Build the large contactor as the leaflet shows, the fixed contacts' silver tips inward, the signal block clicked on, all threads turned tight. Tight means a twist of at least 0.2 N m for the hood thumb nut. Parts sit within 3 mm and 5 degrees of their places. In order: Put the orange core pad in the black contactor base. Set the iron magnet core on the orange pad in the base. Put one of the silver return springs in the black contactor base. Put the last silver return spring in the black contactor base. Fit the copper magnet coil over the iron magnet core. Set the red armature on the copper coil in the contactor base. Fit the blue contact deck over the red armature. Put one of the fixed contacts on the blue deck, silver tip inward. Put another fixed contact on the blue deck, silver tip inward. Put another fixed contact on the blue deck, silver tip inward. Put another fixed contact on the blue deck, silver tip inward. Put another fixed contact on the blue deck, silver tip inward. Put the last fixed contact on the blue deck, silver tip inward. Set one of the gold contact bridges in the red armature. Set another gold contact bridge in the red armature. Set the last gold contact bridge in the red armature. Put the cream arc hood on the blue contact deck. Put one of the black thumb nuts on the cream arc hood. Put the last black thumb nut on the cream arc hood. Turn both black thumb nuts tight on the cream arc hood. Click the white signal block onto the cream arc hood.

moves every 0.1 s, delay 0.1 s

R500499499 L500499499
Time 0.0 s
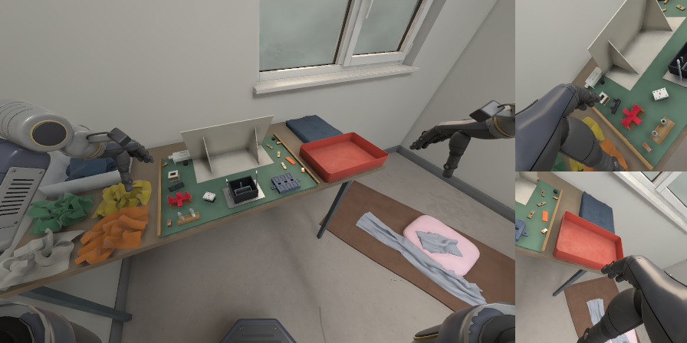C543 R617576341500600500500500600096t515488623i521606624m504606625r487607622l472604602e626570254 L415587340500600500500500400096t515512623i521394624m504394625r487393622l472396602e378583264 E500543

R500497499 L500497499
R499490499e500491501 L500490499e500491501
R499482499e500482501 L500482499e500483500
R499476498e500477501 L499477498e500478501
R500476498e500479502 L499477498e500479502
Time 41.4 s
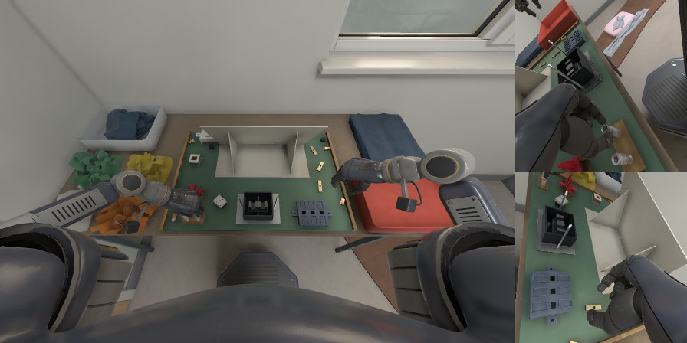C558 R567624310500600500418500558018t515524625i516570626m506543574r490540566l479539559e616596229 L444653298499600500400499501004t515467624i515439625m506456574r490460566l478461560e374573247 E500558

Lt500500499i500501500
Lt501496499i501505499m500500499r500500499l501500499
Lt501492497i501508497m500500497r500500497l501500497
L500499499
L500491499t500491498i501508498m500500497r500500497
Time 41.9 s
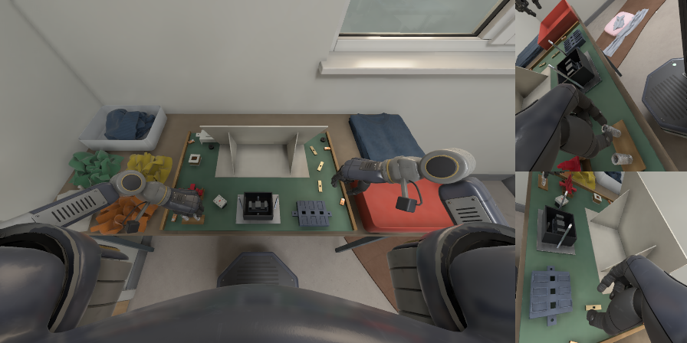C558 R567624310500600500418500558018t515524625i516570626m506543574r490540566l479539559e616596229 L444653298499600500400499501002t515466624i516441625m506456572r490460564l479461557e374573247 E500558

L501482499m500500497r500500497l500500498
L506475499i501508498m500500497l500500498e497485500
L513471500m500500497r500500497l501500498e498484507
L529472501m500500497r500500497l501499498e499487521
L545476501e503490539
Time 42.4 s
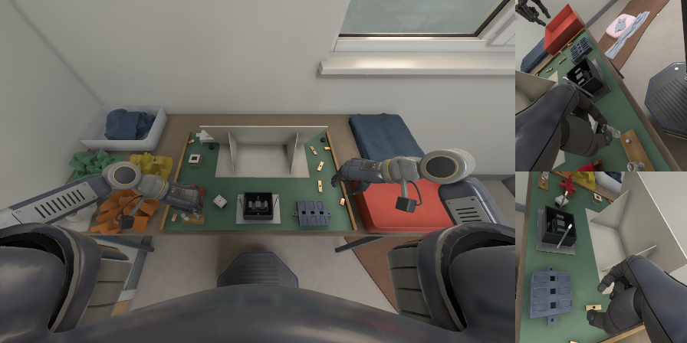C558 R567624310500600500418500558018t515524625i516570626m506543574r490540566l479539559e616596229 L451640299499600500400499501002t515465624i516441626m506456568r491460560l479460555e373566251 E500558

L553483502m500500497r500499498l500500498e508493552
L556490502m500500497r499499498l500500498e515496560
L557495501501499499500e522498562
L557497501m500499498r499499499l500499499e530501562
L557500501e539506561
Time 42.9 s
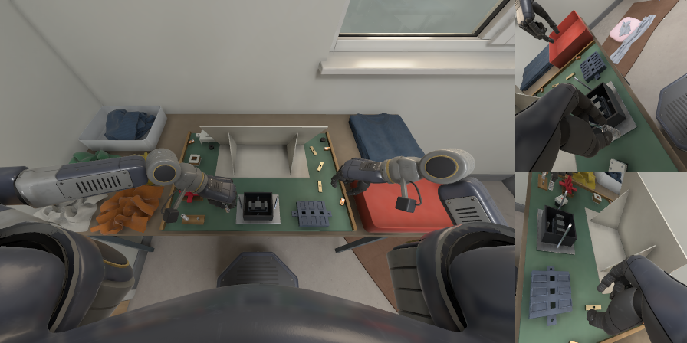C558 R567624310500600500418500558018t515524625i516570626m506543574r490540566l479539559e616596228 L481635300499600500400499501002t515465624i516441626m507456564r490460557l479460552e383564284 E500558

L555504501e541513553
L542511501t501492498m500500499r500498499l500499499e535515537
L525517501
L510518500
L502514498
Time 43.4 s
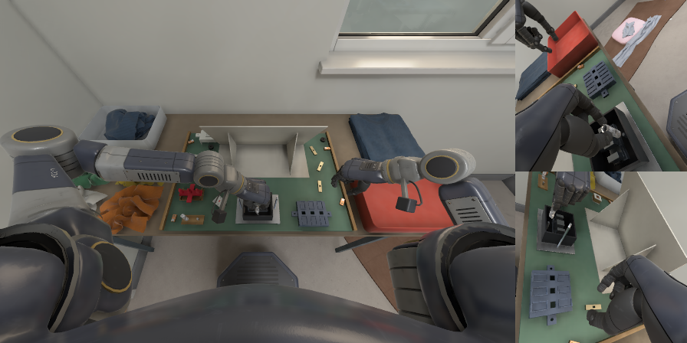C558 R567624309500600500418500558018t515524625i516570626m506543574r490540566l479539559e615596228 L500641300499600500400499501002t515465624i516441626m507455563r490457556l478458551e399571301 E500558

L499507498
hold
hold
hold
L499501500499500499500
